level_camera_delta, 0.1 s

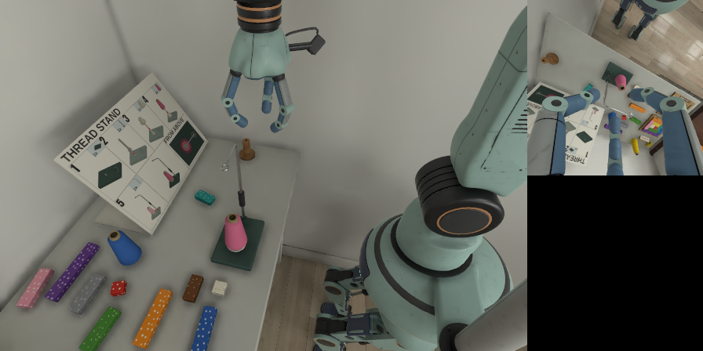R -6 279 402, 1 100 -1, -26 -1 -96, 50, tips 0 -33 147, 29 16 146, -28 16 146. Base. Camera 668, 0 73 68, 100 1 0

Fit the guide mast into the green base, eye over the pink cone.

done
